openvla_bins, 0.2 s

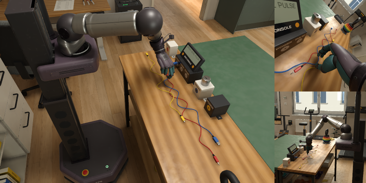R 172 -103 1145, 4 68 73, 53 61 -59, 28, tips 15 26 124, 24 67 125, 7 71 125, -10 41 62, -22 40 56. Base. Camera 816, 1 -70 -71

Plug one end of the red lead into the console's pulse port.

128 125 133 128 100 100 66 128 128 128 128 128 128 128 123 128 128 128 129 128 128 129 128 128 128
